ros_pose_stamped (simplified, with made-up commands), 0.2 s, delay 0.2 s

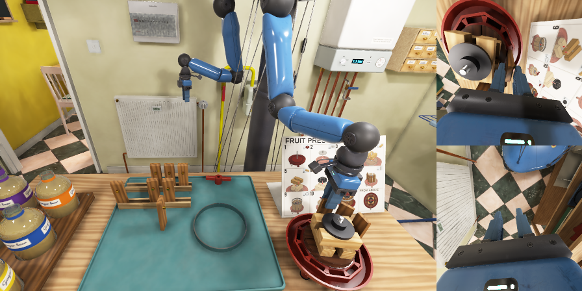R 284 -267 184, 0 0 -100, 0 100 0, 30. L 122 677 164, 0 -1 -100, -51 -86 1, 21. Base. Camera 625 925 617, -37 -76 -53, -91 41 5
right_pose: {position: {x: 0.2842, y: -0.2673, z: 0.1836}, orientation: {x: 0.000, y: -1.000, z: 0.000, w: 0.000}}
right_gripper: {position: 0.0300}
left_pose: {position: {x: 0.1220, y: 0.6774, z: 0.1644}, orientation: {x: 0.964, y: -0.264, z: 0.001, w: 0.004}}
left_gripper: {position: 0.0207}
base: {forward: 0.0000, left: 0.0000, turn_left: 0.000}

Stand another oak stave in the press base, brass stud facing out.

right_pose: {position: {x: 0.2845, y: -0.2671, z: 0.1835}, orientation: {x: 0.000, y: -1.000, z: 0.000, w: 0.000}}
left_pose: {position: {x: 0.1320, y: 0.6727, z: 0.1879}, orientation: {x: 0.964, y: -0.264, z: -0.003, w: 0.006}}
left_gripper: {position: 0.0237}
base: {forward: 0.0001, left: -0.0001, turn_left: 0.000}
